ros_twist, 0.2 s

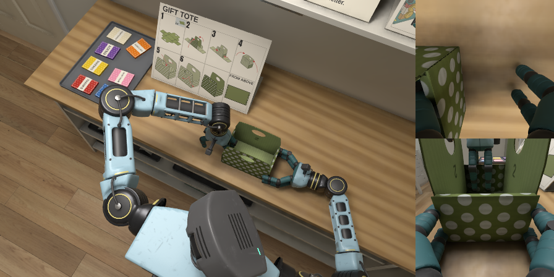R 451 -62 833, -2 99 -17, 100 2 0, 103, tips 19 -58 131, 19 61 131, -19 60 132, -19 -58 132. L 437 142 823, 0 -2 -100, -2 100 -2, 75, tips 19 46 131, 19 -45 131, -19 -45 131, -19 45 131. Base. Camera -18 -29 1929, 38 18 -91, 45 -89 1

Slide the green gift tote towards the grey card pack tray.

right_twist: {linear: {x: 0.002, y: 0.003, z: -0.001}, angular: {x: 0.00, y: 0.00, z: 0.00}}
right_gripper: {position: 0.088}
right_thumb: {thumb_x: 0.000, thumb_y: 0.000, thumb_z: 0.000}
right_index: {index_x: 0.000, index_y: 0.000, index_z: 0.000}
right_middle: {middle_x: 0.000, middle_y: 0.000, middle_z: 0.000}
right_ring: {ring_x: 0.000, ring_y: 0.000, ring_z: 0.000}
left_twist: {linear: {x: 0.006, y: -0.054, z: 0.114}, angular: {x: 0.00, y: 0.00, z: 0.00}}
left_gripper: {position: 0.055}
left_thumb: {thumb_x: 0.000, thumb_y: 0.000, thumb_z: 0.000}
left_index: {index_x: 0.000, index_y: -0.013, index_z: 0.001}
left_middle: {middle_x: 0.000, middle_y: -0.008, middle_z: 0.000}
left_ring: {ring_x: 0.000, ring_y: 0.006, ring_z: 0.000}
cmd_vel: {linear: {x: 0.000, y: 0.000}, angular: {z: 0.00}}
